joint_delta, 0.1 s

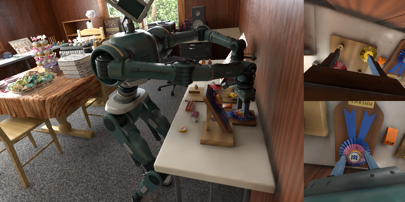R joints 81 -15 -96 36 88 -81 20, 544 84 48, 0 0 -100, -51 86 0, 54. L joints 89 59 -97 97 88 -82 51, 473 320 93, 1 1 -100, 22 -98 0, 84. Torso joints 334. Base. Camera 623 -790 560, -50 74 -45, 86 50 -13

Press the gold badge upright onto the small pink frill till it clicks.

R513517507535502489517506 B500500500
